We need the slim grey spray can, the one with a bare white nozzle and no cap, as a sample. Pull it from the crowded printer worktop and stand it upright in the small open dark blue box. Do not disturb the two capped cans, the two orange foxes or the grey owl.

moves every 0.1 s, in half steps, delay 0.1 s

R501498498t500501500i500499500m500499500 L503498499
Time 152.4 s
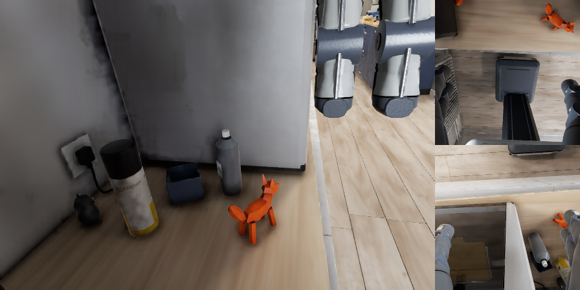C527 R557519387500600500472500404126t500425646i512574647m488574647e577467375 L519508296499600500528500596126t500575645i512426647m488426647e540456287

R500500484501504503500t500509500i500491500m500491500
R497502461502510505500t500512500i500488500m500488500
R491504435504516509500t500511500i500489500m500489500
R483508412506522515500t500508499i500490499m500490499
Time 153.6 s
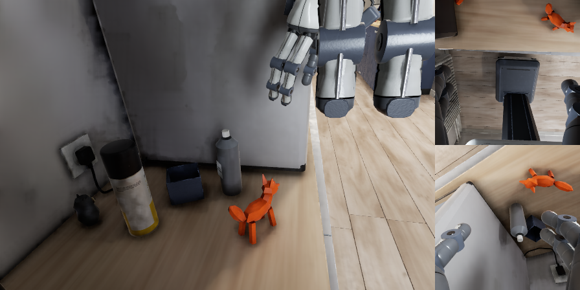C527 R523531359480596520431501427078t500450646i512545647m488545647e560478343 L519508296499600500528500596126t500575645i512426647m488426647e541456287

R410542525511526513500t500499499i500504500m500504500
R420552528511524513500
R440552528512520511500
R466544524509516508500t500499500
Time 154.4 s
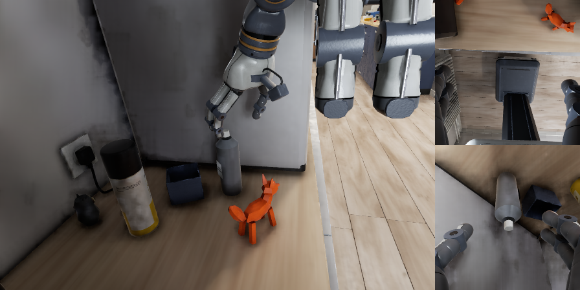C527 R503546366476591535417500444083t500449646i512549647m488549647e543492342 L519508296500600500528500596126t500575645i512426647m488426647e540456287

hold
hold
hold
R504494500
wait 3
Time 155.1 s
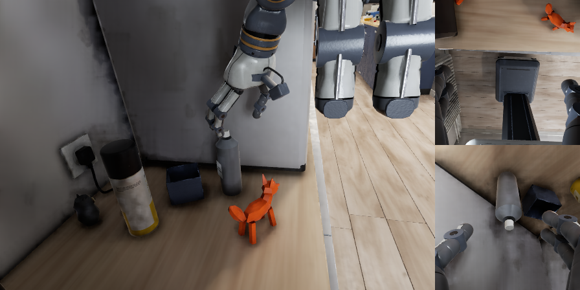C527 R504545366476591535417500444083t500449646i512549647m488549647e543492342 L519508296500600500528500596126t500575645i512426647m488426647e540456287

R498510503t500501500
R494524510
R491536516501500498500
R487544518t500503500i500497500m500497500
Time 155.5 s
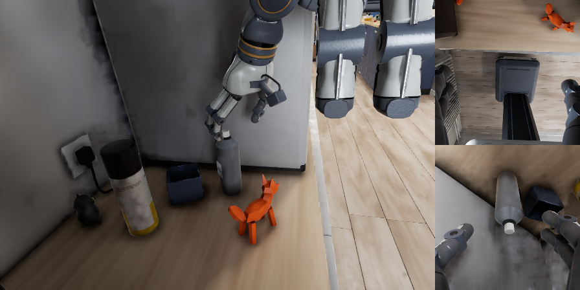C527 R502550368477591535417500444082t500450646i512549647m488549647e542496344 L519508296500600500528500596126t500575645i512426647m488426647e540456287

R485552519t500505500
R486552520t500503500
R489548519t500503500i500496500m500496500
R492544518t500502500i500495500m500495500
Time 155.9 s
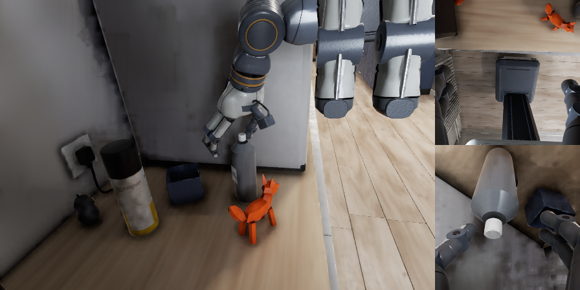C527 R499563373477591536417501444074t500454646i512545647m488545647e538506347 L519508296499600500528500596126t500575645i512426647m488426647e540456287

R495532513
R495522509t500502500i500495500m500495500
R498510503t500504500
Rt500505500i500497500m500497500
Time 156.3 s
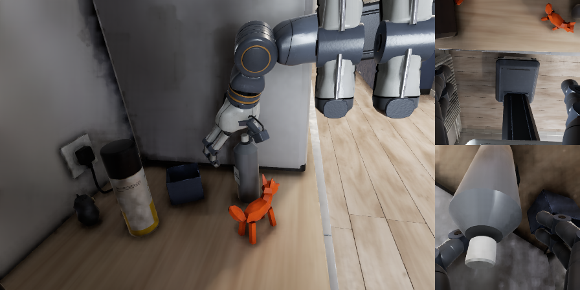C527 R498568375477591536417501444066t500457646i512540647m488540647e537510349 L519508296500600500528500596126t500575645i512426647m488426647e540456287

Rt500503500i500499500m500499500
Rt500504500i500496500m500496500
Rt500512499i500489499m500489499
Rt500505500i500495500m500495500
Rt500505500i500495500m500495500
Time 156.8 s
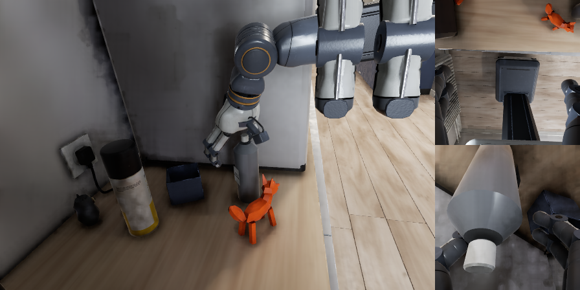C527 R498568375477591536417501444052t500465645i512534647m488534647e537510349 L519508296500600500528500596126t500575645i512426647m488426647e540456287

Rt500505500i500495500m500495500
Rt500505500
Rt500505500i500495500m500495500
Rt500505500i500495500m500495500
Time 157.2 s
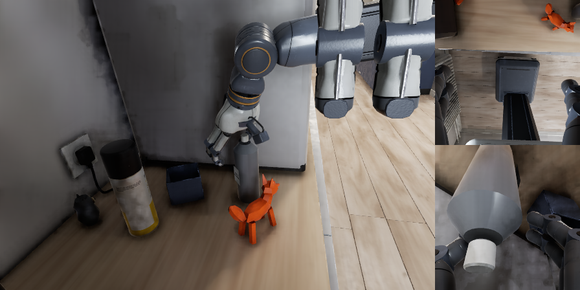C527 R498568375477591536417501444041t500471645i512528647m488528647e537510349 L519508296500600500528500596126t500575645i512426647m488426647e540456287

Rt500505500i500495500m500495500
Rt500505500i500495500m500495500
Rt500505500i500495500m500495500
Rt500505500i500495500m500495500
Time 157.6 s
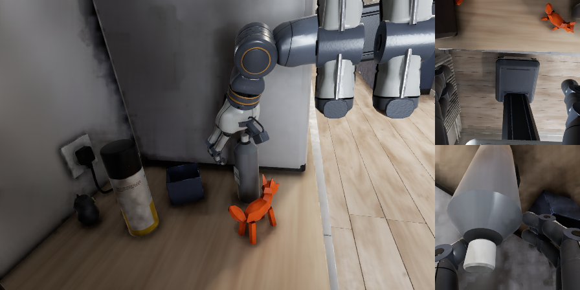C527 R498568375477591536417501444030t500476645i512523647m488523647e537510349 L519508296500600500528500596126t500575645i512426647m488426647e540456287

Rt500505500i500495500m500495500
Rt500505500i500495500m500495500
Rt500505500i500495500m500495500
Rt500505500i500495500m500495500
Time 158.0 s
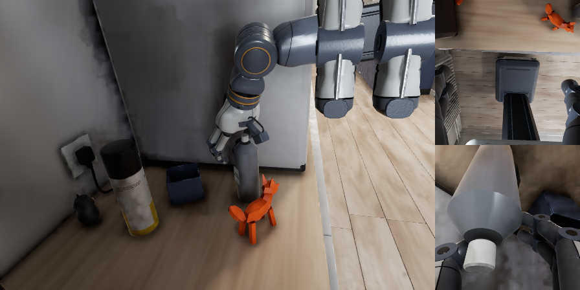C527 R498568375477591536417501444019t500482645i512518647m488518647e537510349 L519508296500600500528500596126t500575645i512426647m488426647e540456287

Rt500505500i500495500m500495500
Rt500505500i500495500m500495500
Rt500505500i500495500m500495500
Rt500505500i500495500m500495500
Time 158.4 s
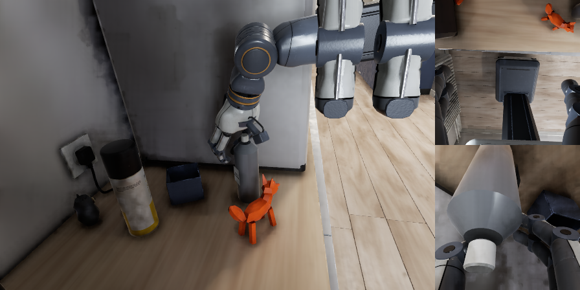C527 R498568375477591536417501444007t500488645i512512647m488512647e537510349 L519508296500600500528500596126t500575645i512426647m488426647e540456287

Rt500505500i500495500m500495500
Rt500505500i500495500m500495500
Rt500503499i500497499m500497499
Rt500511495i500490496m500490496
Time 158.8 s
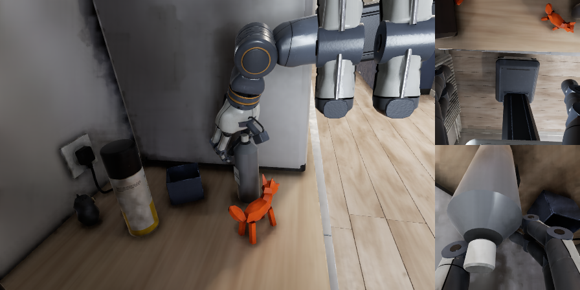C527 R498568375477591536417501444000t500494645i512507647m488507647e537510349 L519508296500600500528500596126t500575645i512426647m488426647e540456287

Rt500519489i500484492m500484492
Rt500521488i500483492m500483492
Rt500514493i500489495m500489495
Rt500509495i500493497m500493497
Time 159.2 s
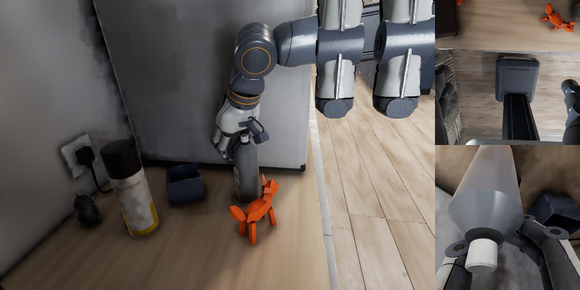C527 R498568375477591535417501444000t500498643i512503645m488503645e537510349 L519508296500600500528500596126t500575645i512426647m488426647e540456287

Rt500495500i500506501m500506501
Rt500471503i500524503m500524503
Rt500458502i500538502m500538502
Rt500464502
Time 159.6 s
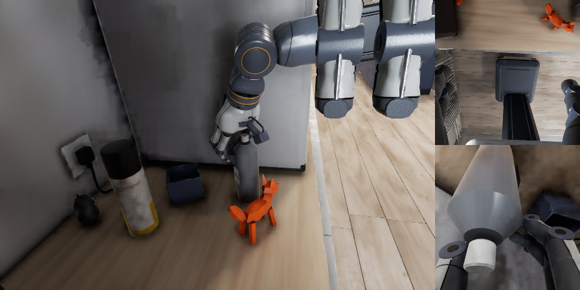C527 R498568375477591535417501444029t500476646i512521648m488521648e537510349 L519508296500600500528500596126t500575645i512426647m488426647e540456287

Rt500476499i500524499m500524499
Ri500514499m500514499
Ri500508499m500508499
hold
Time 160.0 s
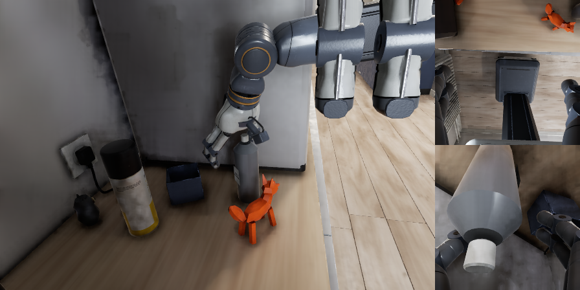C527 R498568375477591536417501444076t500452646i512545647m488545647e537510349 L519508296500600500528500596126t500575645i512426647m488426647e540456287

hold
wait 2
R515496494
R528496486
R536496477
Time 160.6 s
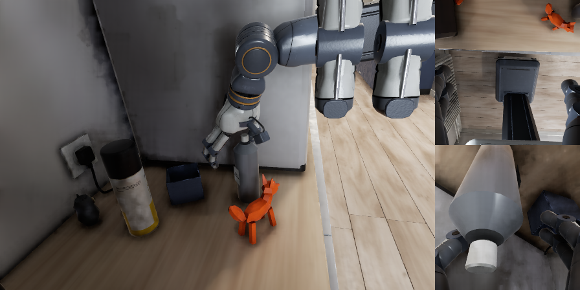C527 R500568374477591535417501444078t500452645i512547647m488547647e540510348 L519508296500600500528500596126t500575645i512426647m488426647e540456287

R537498470t500504500i500496500m500496500
R530498471i500498500m500498500
R521498475t500511500i500493500m500493500
R511498485t500502500i500499500m500499500
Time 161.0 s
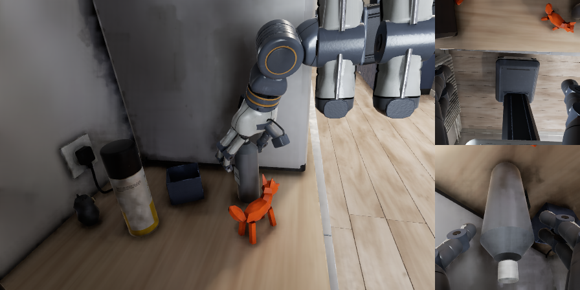C527 R506568368477591536417500444073t500455645i512545647m488545647e546510343 L519508296500600500528500596126t500575645i512426647m488426647e540456287

Rt500508499i500493499m500493499
Rt500496500i500501500m500501500
Rt500505500i500495500m500495500
Rt500505500i500495500m500495500
Rt500505500i500495500m500495500
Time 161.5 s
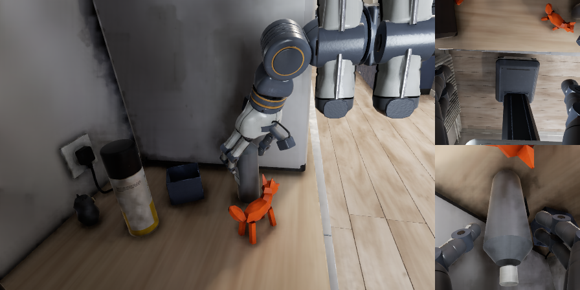C527 R507568367477591536417501444060t500462645i512539647m488539647e546510343 L519508296500600500528500596126t500575645i512426647m488426647e540456287

Rt500505500i500495500m500495500
Rt500505500i500495500m500495500
Ri500495500m500495500
Rt500505500i500495500m500495500
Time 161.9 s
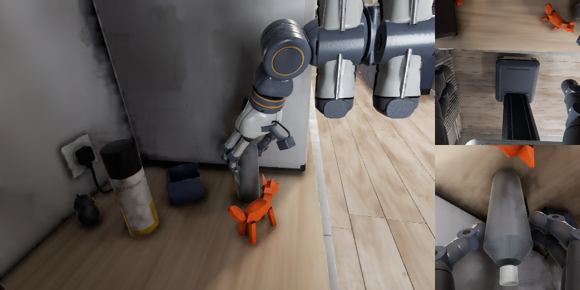C527 R507568367477591536417501444049t500467645i512533647m488533647e546510343 L519508296500600500528500596126t500575645i512426647m488426647e540456287

Rt500499500i500495500m500495500
Ri500499500m500495500
Rt500506499i500496499m500497499
Rt500517496i500491498m500492498
Rt500526492i500484496m500485496
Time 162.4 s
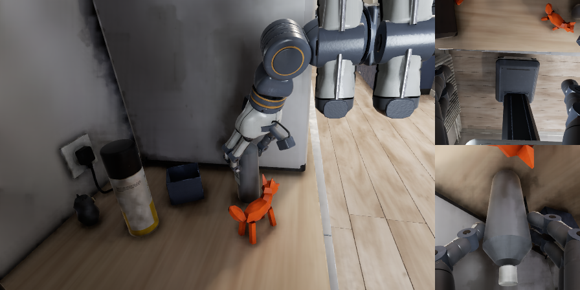C527 R507568367477591536417501444046t500468646i512531647m488530647e546510343 L519508296500600500528500596126t500575645i512426647m488426647e540456287

Rt500525491i500482495m500483495
Rt500525492i500481495m500481495
Rt500524492i500480495
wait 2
R503478499500498500500
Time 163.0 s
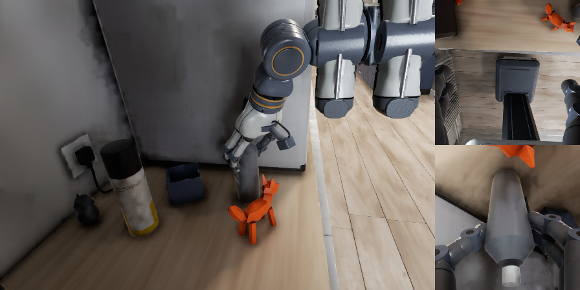C527 R507568367477591535417501444043t500471645i512531647m488530647e546510343 L519508296500600500528500596126t500575645i512426647m488426647e540456287

R500456500500494500500
R495434502500488500500
R482420504500480500500
R458420509500476500500
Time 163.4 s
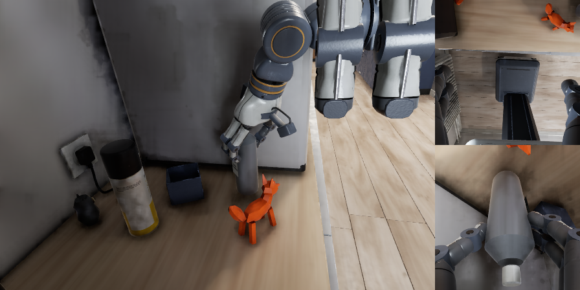C527 R506558367475591534421501439043t500471645i512531647m488530647e546500344 L519508296500600500528500596126t500575645i512426647m488426647e540456287

R435430514500476500500
R419448518500476500500
R411468519500474500500
R411482519499476502500
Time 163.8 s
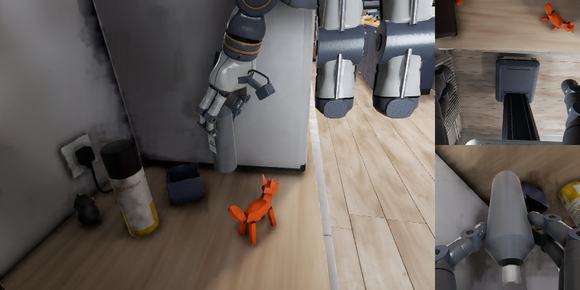C527 R490545371470591528434501425043t500471645i512531647m488530647e532491350 L519508296500600500528500596126t500575645i512426647m488426647e540456287

R419490517501480503500
R439494514501484503500
R460496510500488500500
R482496504
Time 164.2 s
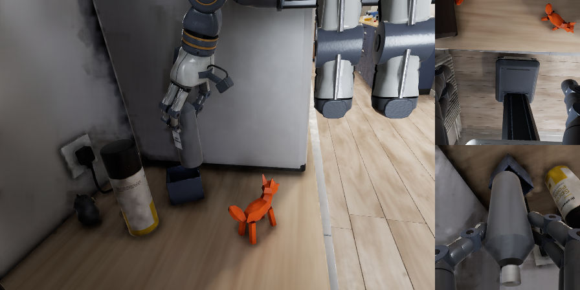C527 R474544374466591523445500417043t500471645i512531647m488530647e519490355 L519508296500600500528500596126t500575645i512426647m488426647e541456287

R496496500
R503496499501500503500
hold
hold
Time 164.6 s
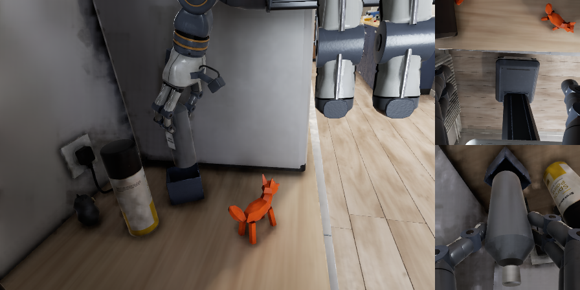C527 R473544374465591523446500416043t500471645i512531647m488530647e519490356 L519508296500600500528500596126t500575645i512426647m488426647e541456287

R494502503
R486512508497500501500
R488518509
R494520506498500499500
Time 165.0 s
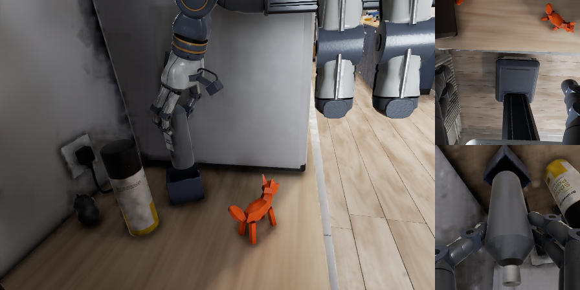C527 R470547375465591522446499416043t500471645i512531647m488530647e516493357 L519508296500600500528500596126t500575645i512426647m488426647e540456287

R499522502498500499500
R502526501
R503528499499500502500
R503532499
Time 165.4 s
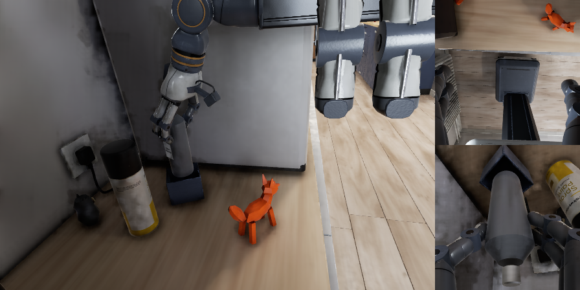C527 R470553376465591521446499416043t500471645i512530647m488530647e516498358 L519508296500600500528500596126t500575645i512426647m488426647e541456287

R503540499
R503546499
R503540499
R503528499
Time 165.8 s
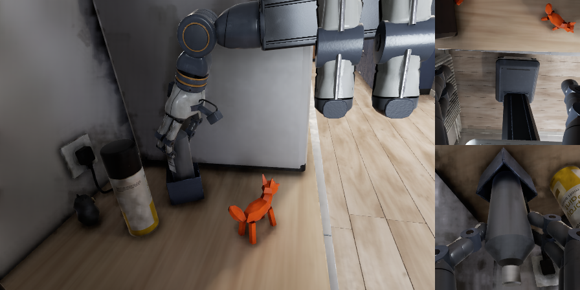C527 R470563376465591521446498416043t500471645i512531647m488530647e516507358 L519508296500600500528500596126t500575645i512426647m488426647e540456287

R503518499
R503512499
hold
hold
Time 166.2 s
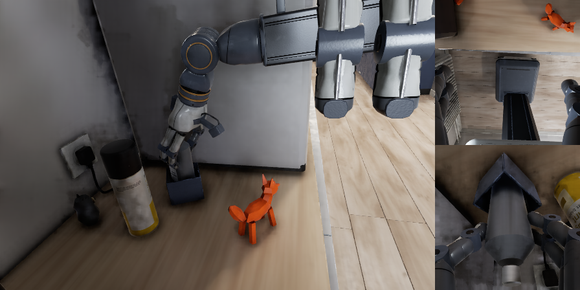C527 R470567376465591521446498416043t500471645i512531647m488530647e516510358 L519508296500600500528500596126t500575645i512426647m488426647e541456287

R503498499t500518495i500485496m500485496
Rt500506499i500495499m500495499
Rt500499500i500501500m500501500
Rt500498500i500502500m500502500
Rt500497500i500503500m500503500
Rt500496500i500504500m500504500
Rt500492500i500507500m500508500
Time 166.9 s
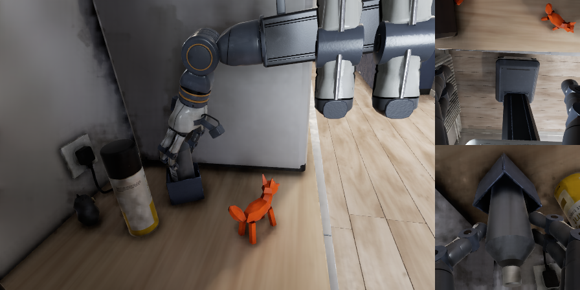C527 R470568376465591521446498416050t500467645i512534647m488534647e516510358 L519508296500600500528500596126t500575645i512426647m488426647e540456287

Ri500505500m500506500
hold
Rm500501500
R503494499t500496500i500504500m500503500
R506482497t500488500i500512500m500512500
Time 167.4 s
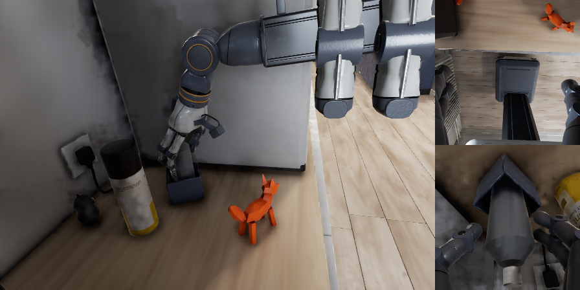C527 R470567376465591521446498416063t500460645i512539647m488539647e516510358 L519508296500600500528500596126t500575645i512426647m488426647e540456287

R514466492t500486500i500514500m500513500
R521444487
R528428483t500495500
R534414480m500502500
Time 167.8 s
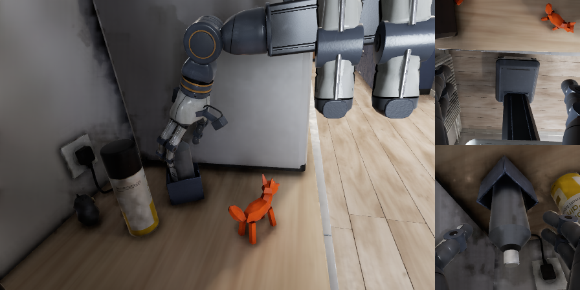C527 R473559374465591521446498416088t500447645i512552647m488551647e520501356 L519508296500600500528500596126t500575645i512426647m488426647e540456287

R537410479
R534412480
R531422481
R524440486
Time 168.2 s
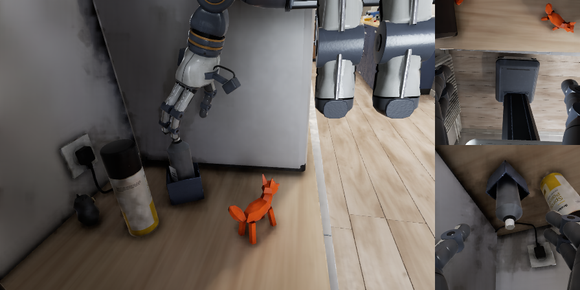C527 R480541370464591521446498416089t500446645i512553647m488552647e527486352 L519508296500600500528500596126t500575645i512426647m488426647e540456287

R517458491
R509476496
hold
hold
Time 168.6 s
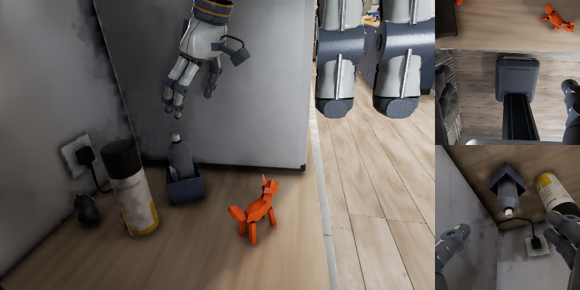C527 R483533368465591521446498416089t500446645i512553647m488552647e529481351 L519508296500600500528500596126t500575645i512426647m488426647e540456287

hold
hold
hold
hold
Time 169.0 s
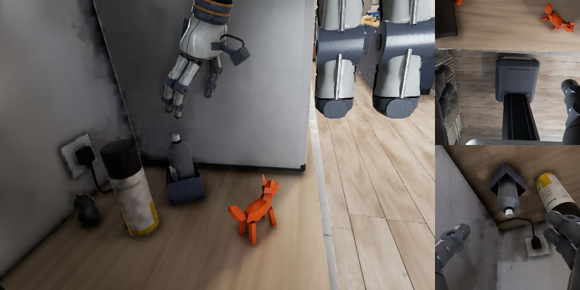C527 R483533368465591521446498416089t500446645i512553647m488552647e529481351 L519508296500600500528500596126t500575645i512426647m488426647e540456287

hold
hold
hold
hold
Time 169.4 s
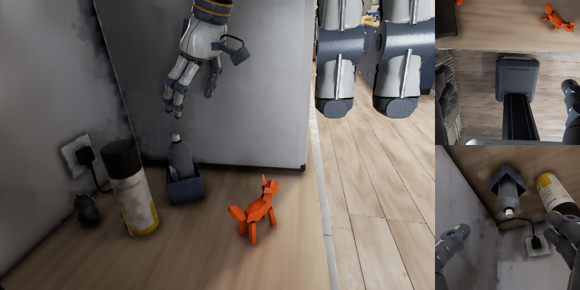C527 R483533368465591521446498416089t500446645i512553647m488552647e529481352 L519508296500600500528500596126t500575645i512426647m488426647e540456287

done
